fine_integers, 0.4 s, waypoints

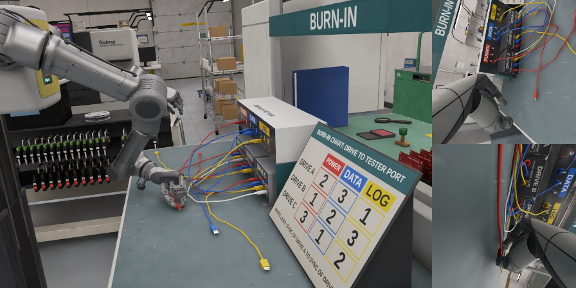R 470 -96 16, 14 -87 -48, 99 13 6, 0, tips 16 37 135, 21 59 136, 7 47 70, -11 45 62. L 509 462 206, 35 45 -82, -80 60 0, 15, tips 15 -29 135, 16 -73 136, 7 -47 80, -11 -44 71. Base. Camera 459 -1205 523, 12 95 -28, 99 -15 -7
46984,-9591,1645,14645,16050,-8064,10,1617,3652,13489,2063,5868,13556,660,4697,7033,-1068,4472,6215,50899,46163,20637,-11445,23026,3567,1482,1492,-2877,13471,1647,-7283,13584,695,-4675,8023,-1076,-4384,7118,0,0,0

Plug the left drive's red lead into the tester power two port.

47052,-7108,7811,13357,17175,-7670,0,1716,5549,12893,2044,4212,12857,660,4797,6823,-1069,4600,6035,50953,46242,20638,-11447,23031,3564,1455,1459,-2882,13464,1632,-7310,13583,688,-4690,7988,-1078,-4395,7039,1,10,0
